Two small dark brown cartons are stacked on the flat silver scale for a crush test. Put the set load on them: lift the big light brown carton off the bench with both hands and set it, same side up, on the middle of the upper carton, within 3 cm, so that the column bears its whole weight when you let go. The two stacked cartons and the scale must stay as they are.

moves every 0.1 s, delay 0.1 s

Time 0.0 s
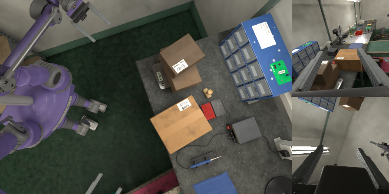C584 R468686191552507585416523549080e361658205 L456683334575507434434511426080e376655280

hold
R503503500499500499500 L504504499501501501500
R507507500496500499500 L510511497503502503500
R513512501493500498500 L520520494506503505500
R519518502490499496500 L529528490508504506500
R523523501488499496500 L535533486510503508500
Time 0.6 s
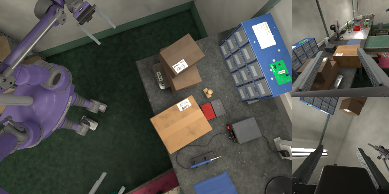C584 R472690191552512585417529547080e362658204 L462689332572515432430512429080e375654283

R526525500486499495500 L537534482512501508500
R527526500485499495500 L537534478513500508500
R527527501485500495500 L535534476514499509500
R528527501485500495500 L533534474516499510500
R528527501485499495500 L529534472516498510500
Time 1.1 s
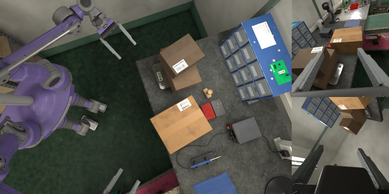C584 R486704192552528581420548536080e370663201 L482708321566541437427516434080e373653288

R527526500485499495500 L525532470516497509500
R527526500485499494500 L520531470517497509500
R527526499485499494500 L515530469517497509500
R527526500485500495500 L513529469517497508500
R527525500485500495500 L511528467518498507500
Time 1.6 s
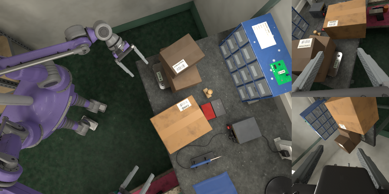C584 R501718192554543572425564518080e379668199 L494725305558568456426522437080e367653292

R527525500485499494500 L510526465518498507500
R528526499485499494500 L509525462518499505500
R528526498485499495500 L508524459518499504500
R527525499485499495500 L508524458518499503500
R527524499485499495500 L508522458519498502500
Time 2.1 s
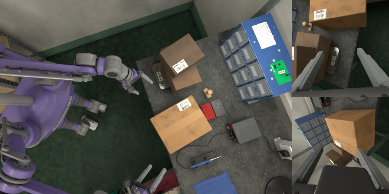C584 R516732192558555560433574497080e387674199 L499739285550585483424534444080e369652299

R527525499485499494500 L507520459519497501500
R527525498485499494500 L506519460518496500500
R526523499485499495500 L505517463517496499500
R524521499487500495500 L503514467517496498500
R519517500489500496500 L500510474514496498500
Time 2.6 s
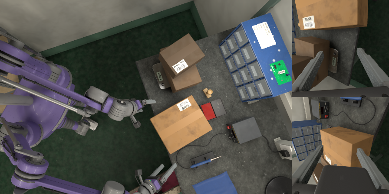C584 R531745192563563545441577475080e396681200 L503749263549585516427551454080e387653297

R513512499492500497500 L499507481510497499500
R507506500496500498500 L499504489506498500500
R503503500
R501500500499500500500
hold
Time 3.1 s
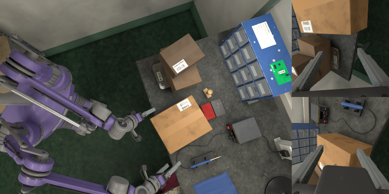C584 R536750192566564539445577468080e399685201 L503752256550582529429557458080e396656290

L500500500
R502505502 L502504500
R505511505 L506510500
R509520510 L512518501
R514530513 L517527503
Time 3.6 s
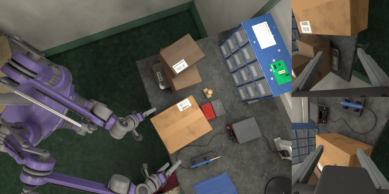C584 R537752194566564539445577467080e400686201 L505755256550582529429557458080e397657289

R518537516 L519534504500501500500
R520538517 L519537505
R520537517 L519536505
R519536518 L519535504
R515530516 L517528501
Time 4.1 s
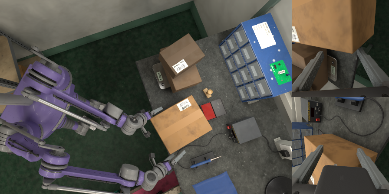C584 R547772203566564539445577467080e409699203 L515773259550582528429557459080e411663283

R511520514 L513519499
R505510512 L508510497
R500503511500499500500 L504504495
R498500509 L502501493500501500500
R498500512500498500500 L502501492500502500500
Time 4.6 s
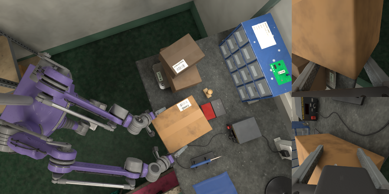C584 R551779208566564539445577467080e414707205 L520780259550582529429557459080e419669279

R498498513 L502499491
R498495513 L502496492
R498487513 L502488492
R498477513 L502478492
R497470512 L501470492
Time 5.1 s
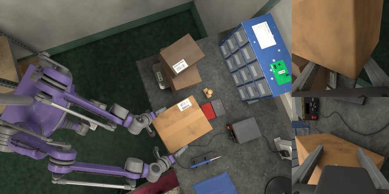C584 R551777209565565539444576467080e413706205 L520778259549583528429556458080e418668280

R497466512 L501467491
R497468512 L502469491502502499500
R498474512 L502475492
R498483512 L502483492
R497490512
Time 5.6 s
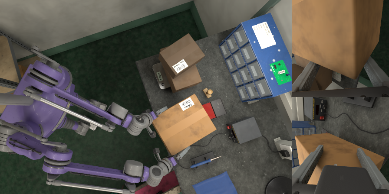C584 R551764209565566539443575466080e411701206 L520765259548583528428556458080e411664284

hold
hold
R497495512 L501495492
R497489513 L501489492
R497481514 L501482493
R497471515 L501472495
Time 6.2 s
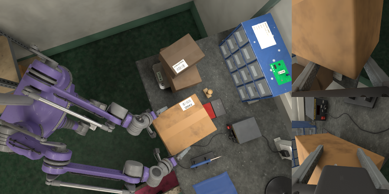C584 R551762209565566539443575467080e410700206 L520763259548583528428556458080e410663284

R497462517 L502463497
R496455520 L502455500502503498500
R496451522500500498500 L502451503
R496449526 L502451507502503498500
R496451529501500498500 L503452510502504498500
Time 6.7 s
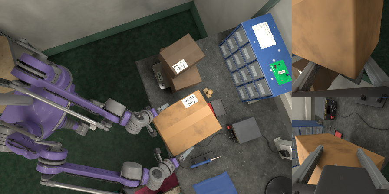C584 R551744212565566538443575467080e408694208 L520745262548583527428556458080e402658289

R495454533501500498500 L503455513502504498500
R495457536500500498500 L503459516502504498500
R494463539500501498500 L503464520502505498500
R494469542501501498500 L504469523502505498500
R494474545501501497500 L504475525502505498500
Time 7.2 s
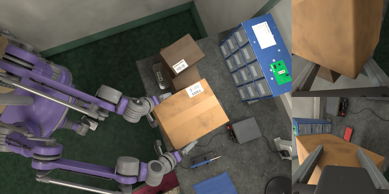C584 R549723223566566536442575469080e405689213 L520724274549583526427556461080e393655295

R494478545500501497500 L504480526502505498500
R493482547500501498500 L504483527502505498500
R493485547500501498500 L504486527502505498500
R493487548500501498500 L504488527502505498500
R492489548500501498500 L504490527502505498500
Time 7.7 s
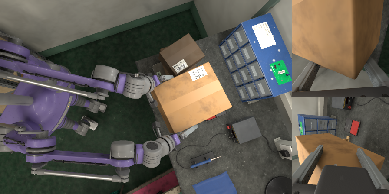C584 R548714240568566533440575472080e402683221 L521715293551583523425556464080e388653298

R492490548500501497500 L504491527502505498500
R492492548500501497500 L504492527502505498500
R492493549500501498500 L503494527502505498500
R492494549500501498500 L504495527502504498500
R492495549500501497500 L504496527502504498500
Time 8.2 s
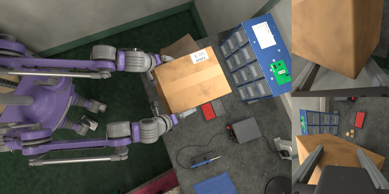C584 R546712258569566529439575475080e400681228 L522713312552583520423555469080e386653299

R492495549500501497500 L504496526502505498500
R491495549500501497500 L504497526502505498500
R491496549500501498500 L504498526502504498500
R492498549500501498500 L504499526501504498500
R492499549 L505500526501504498500
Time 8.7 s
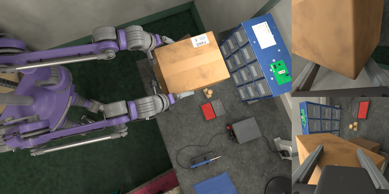C584 R543712277571566525438575478080e399681235 L523713332553583518422556473080e388653300

R492501549500501497500 L505501526502504498500
R491502548499501497500 L504503525502504498500
R491504545499500497500 L504505521501504498500
R492506540499500497500 L504507515
R493508533 L503508508502502498500
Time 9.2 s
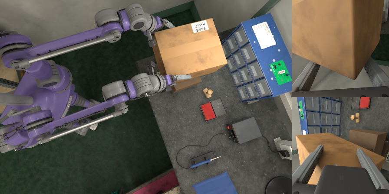C584 R541715294572566522437575482080e400684243 L524716350554583514420556477080e394654303

R493508527 L503508502501502498500
R493506522499498498500 L502507497
R494507519 L501507493
R495506517
L502503491
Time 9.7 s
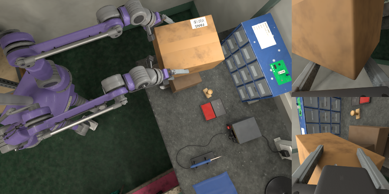C584 R540720300574564521438577484080e399684246 L524721357557581514421558480080e396655305

hold
hold
R498501512 L502502493
R500501508498499501500 L501502496500500502500
R501501503 L500502499500499502500
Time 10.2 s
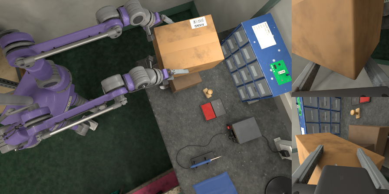C584 R540720301574564521438577484080e399684246 L524721357557581514421558480080e396655305

R501501499 L499501502500499501500
R498498493499500500500 L495495505
R492492487499500500500 L489487508
R482481482 L480476507
R473474481 L474467504
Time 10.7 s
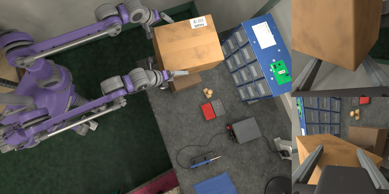C584 R539719298574564521438577483080e397681244 L522719359556582514421557479080e394655304

R468470482 L471461503
R467470484 L471460501
R468471485 L472461500
R469472486 L474464499
R475477489 L479471500
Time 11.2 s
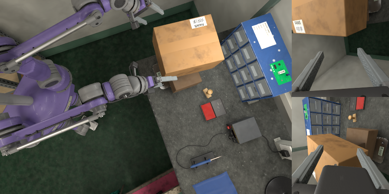C584 R523704288574564521438577483080e381666235 L507699360556582514421558479080e383652299

R483484493 L486480500
R492493497 L494490500
R498498499 L499497500
hold
hold
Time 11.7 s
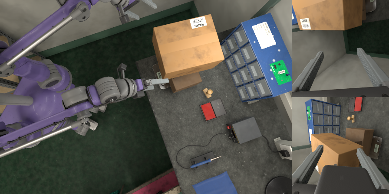C584 R515696284574564521438577483080e373661231 L500690360556582515421557479080e379652296

hold
hold
hold
hold
hold
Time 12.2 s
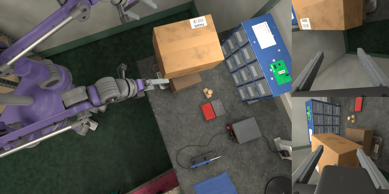C584 R515696284574564521438577483080e373661231 L500690360556582515421558479080e379652296

hold
hold
hold
hold
hold
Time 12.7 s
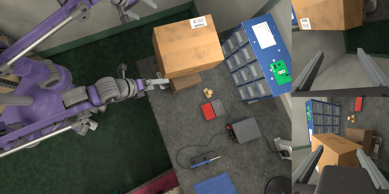C584 R515696284574564521438577483080e373661231 L500690360556582515421558479080e379652296

done
